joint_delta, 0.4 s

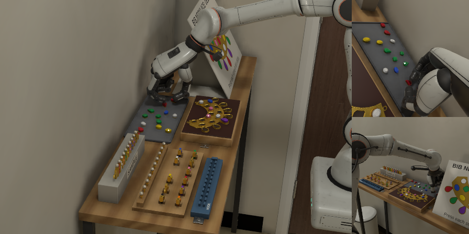R joints 13 9 102 13 45 -68, 657 -76 871, 2 -14 -99, 91 41 -4, 6, tips 24 47 155, 25 87 157, 8 61 105, -14 57 93, -31 55 84. Torso joints 319. Base. Camera 338 1573 1685, 16 -87 -46, -98 -19 4

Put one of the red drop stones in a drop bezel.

R483506514493422569500t500500500i500499500m500500501r500500500l500500500 B500500500
